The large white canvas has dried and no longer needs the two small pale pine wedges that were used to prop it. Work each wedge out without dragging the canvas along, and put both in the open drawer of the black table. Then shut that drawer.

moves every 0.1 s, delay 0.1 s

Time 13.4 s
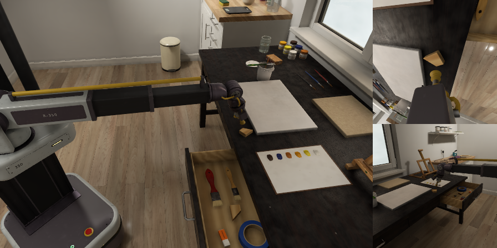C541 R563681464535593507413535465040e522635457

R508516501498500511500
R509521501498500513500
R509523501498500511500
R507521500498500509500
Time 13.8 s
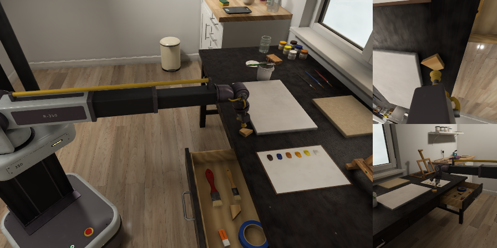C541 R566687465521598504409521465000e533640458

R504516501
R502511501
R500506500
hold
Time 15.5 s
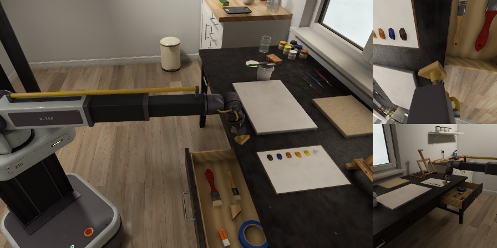C541 R554680432532595502411530465000e512634428

R476502446498501499500
R476502446498501500500
R475502446498500501500
R476502447498500502500
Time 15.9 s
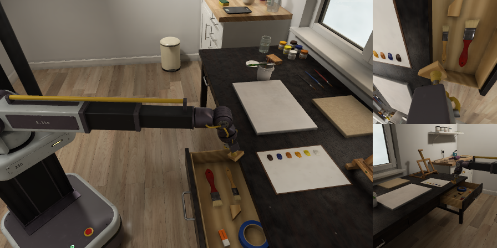C541 R544681411533595499411530465000e503635410

R476505447498500503500
R477511448498501505500
R478519450499501506500
R481531457500500506500
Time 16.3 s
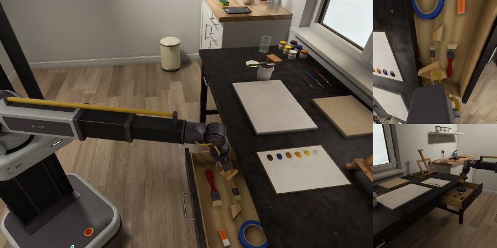C541 R535684389528596497410525464000e497638392

R484541465501500507500
R488550475502500508500
R493554484502500508500
R496555492502500507500
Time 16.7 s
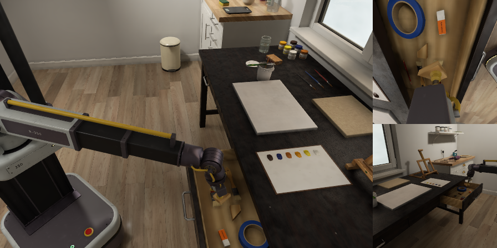C541 R529701376518598499408516465000e497653382

R499550497502500505500
R500539499502500503500
R500530500
R500520500
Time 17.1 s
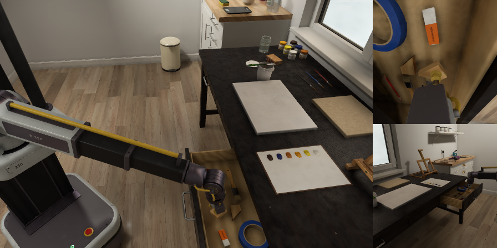C541 R529719375512599501407511465000e500668380

R500513500
R500506500
hold
hold
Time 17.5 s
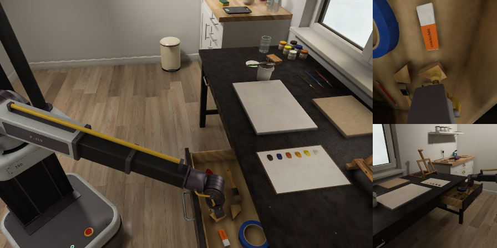C541 R529724375512599501407511465000e500671380

R500501500500500500530
hold
hold
hold
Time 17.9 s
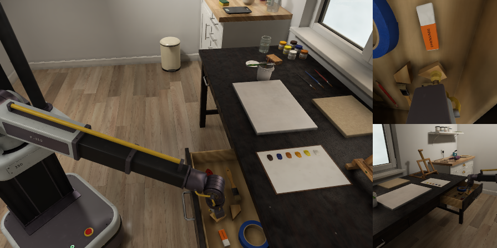C541 R529724375511599501407511465040e500671380

hold
hold
R499495500
R499487500499500499500
R500473500499500498500
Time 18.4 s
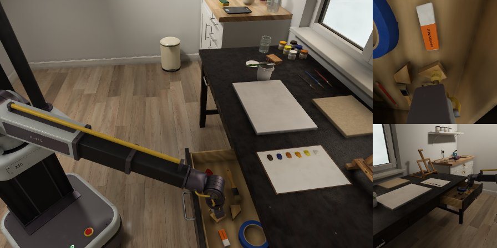C541 R529723375512599501407511465040e499669380

R500459500498500497500
R497449499498500495500
R490446496498500492500
R480453492500500488500
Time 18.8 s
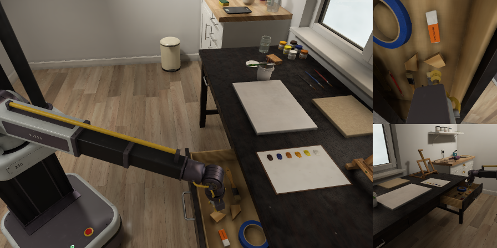C541 R528706374517599499408516465040e494653381

R470465487501500484500
R462479483503499481500
R459492482504499480500
R459500482504499480500
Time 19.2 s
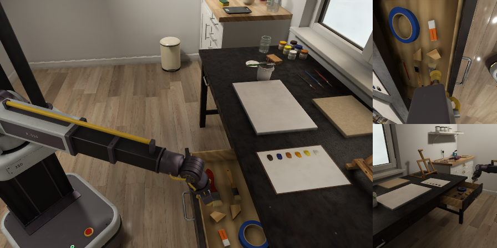C541 R516693369539592502414537465040e470647374

R461505482504500480500
R466511483504500480500
R472520484504499480500
R481529486503499480500
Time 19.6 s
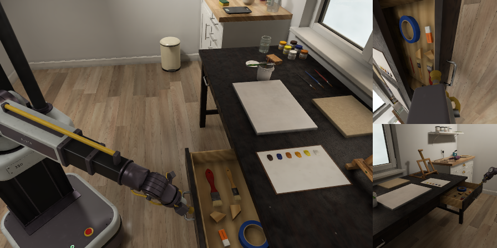C541 R501696362563578507428561467040e446657367

R492541488502500480500
R505545491502500482500
R518542494501500486500
R524531498501500490500
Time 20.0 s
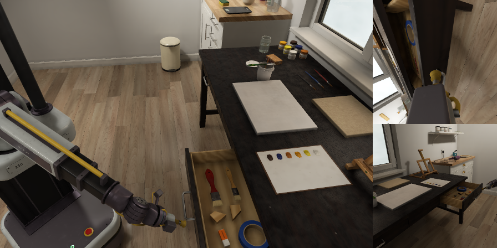C541 R499712357580559510446579470040e440678363

R524517501501500494500
R518505502
hold
R503500500
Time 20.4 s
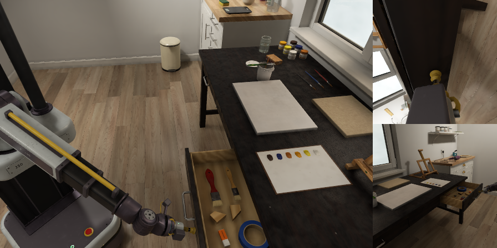C541 R508719357584552511452583470040e446684363

R500500500
hold
R501500500
R506500501
R513500501
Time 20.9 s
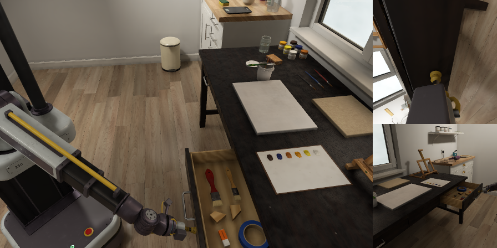C541 R508719357584552511452583471040e447684363

R522500502
R532500503
R542501505
R549501506
